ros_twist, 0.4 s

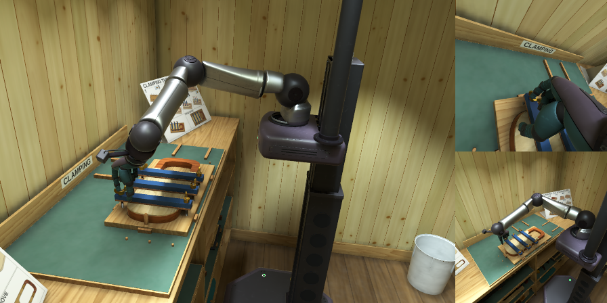R 520 355 111, 0 2 -100, 76 -64 -1, 32, tips 15 16 124, 16 84 126, 7 43 74, -10 41 66, -21 40 59. Base. Camera 116 1185 647, 12 -91 -41, -99 -15 5

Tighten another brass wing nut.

twist: {linear: {x: -0.178, y: -0.018, z: 0.015}, angular: {x: 0.00, y: 0.00, z: 0.00}}
gripper: {position: 0.034}
thumb: {thumb_x: 0.000, thumb_y: 0.000, thumb_z: 0.000}
index: {index_x: 0.006, index_y: -0.062, index_z: 0.012}
middle: {middle_x: 0.000, middle_y: 0.000, middle_z: 0.000}
ring: {ring_x: 0.000, ring_y: 0.000, ring_z: 0.000}
little: {little_x: 0.000, little_y: 0.000, little_z: 0.000}
cmd_vel: {linear: {x: 0.001, y: -0.001}, angular: {z: -0.005}}
